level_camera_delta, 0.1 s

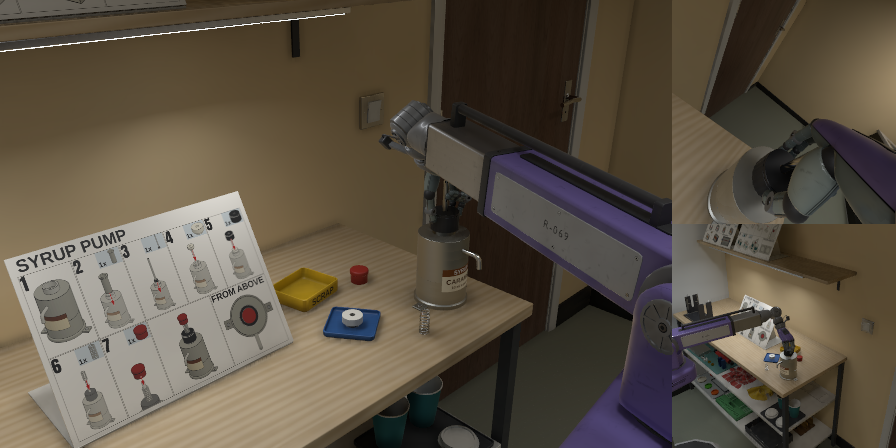R 211 505 1236, 0 100 -1, 78 1 63, 50, tips 16 14 122, 24 79 123, 6 80 123, -8 29 72, -17 30 62. Base. Camera 697, -1 39 92, 100 1 0

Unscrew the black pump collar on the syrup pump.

R500499500501442501486t502537488i498478496m500479494r500499497l501500497 B500500500
